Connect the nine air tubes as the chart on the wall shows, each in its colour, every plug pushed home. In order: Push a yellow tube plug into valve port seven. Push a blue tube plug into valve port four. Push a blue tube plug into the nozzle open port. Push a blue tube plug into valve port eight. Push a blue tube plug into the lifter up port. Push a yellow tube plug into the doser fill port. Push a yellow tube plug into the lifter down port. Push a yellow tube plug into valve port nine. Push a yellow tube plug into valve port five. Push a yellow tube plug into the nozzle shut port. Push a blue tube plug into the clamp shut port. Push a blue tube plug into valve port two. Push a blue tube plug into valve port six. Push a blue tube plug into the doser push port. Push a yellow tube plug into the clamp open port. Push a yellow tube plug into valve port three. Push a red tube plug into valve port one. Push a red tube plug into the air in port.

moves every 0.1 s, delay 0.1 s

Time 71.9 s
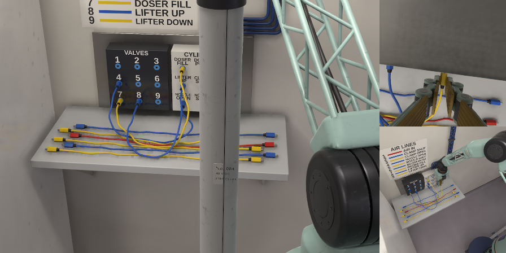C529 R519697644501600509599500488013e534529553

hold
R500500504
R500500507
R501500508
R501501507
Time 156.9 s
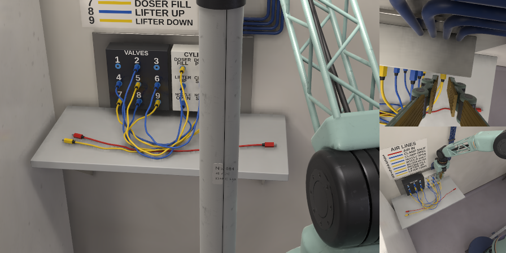C529 R519671646501600509599500488022e536519545

R478463486499493500500
R463480487498488500500
R450494488498485500500
R445501489498483499500
R445501489499482500500
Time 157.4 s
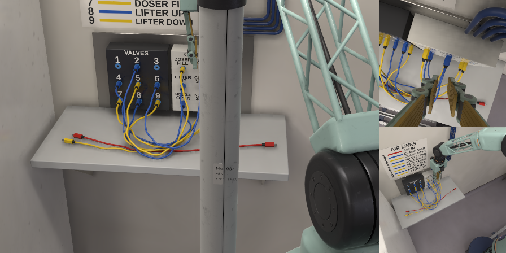C529 R498658639500600508599499512022e526511536

R446500489499483501500
R446500489499483501500
R445501490499483501500
R446500489500483501500
R447500489500483501500
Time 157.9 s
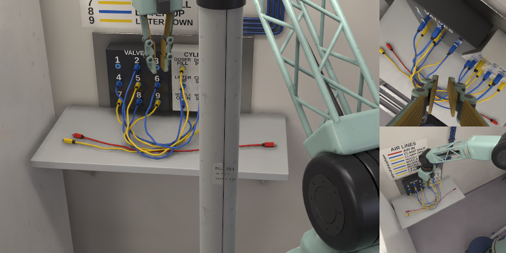C529 R471658634498600507592499540022e514514534

R446500490499483501500
R446500490499483501500
R446501490500483501500
R446501490500483501500
R447504491500483502500
